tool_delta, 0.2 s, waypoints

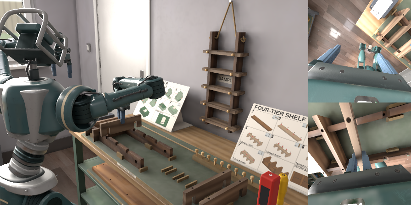R -174 505 1370, 0 100 0, 61 0 -79, 15. L -525 287 1535, 0 100 0, 88 0 -48, 110. Base. Camera 643, 0 28 96, 100 0 0

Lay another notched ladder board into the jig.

R500501513500500500493 L500500500
